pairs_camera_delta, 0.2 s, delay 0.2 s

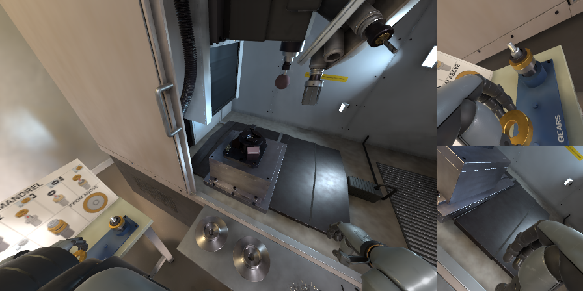R 383 325 479, 1 76 65, 34 -61 71, 30, tips 17 23 124, 26 70 125, 6 70 124, -15 71 121. L -552 437 565, 0 77 64, 0 64 -77, 47, tips 17 -14 124, 26 -78 125, 6 -78 125, -14 -42 56. Base. Head 20 40. Camera 796, 0 -77 -64

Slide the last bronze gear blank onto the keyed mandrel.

R: position x=+0 y=+0 z=+0 rotation rx=+0.0 ry=+0.0 rz=+0.0 thumb thumb_x=+0 thumb_y=+1 thumb_z=+0 index index_x=+0 index_y=+0 index_z=+0 middle middle_x=+0 middle_y=+0 middle_z=+0 ring ring_x=+0 ring_y=+0 ring_z=+0 | L: position x=+7 y=-25 z=-6 rotation rx=+0.0 ry=-13.4 rz=-11.3 grip=-14 thumb thumb_x=+1 thumb_y=-16 thumb_z=-2 index index_x=-1 index_y=+8 index_z=-1 middle middle_x=+0 middle_y=+9 middle_z=-2 ring ring_x=+0 ring_y=+1 ring_z=+0 | base forward=+0 left=+0 turn_left=+0.0 | head pan=-0.1 tilt=-0.1
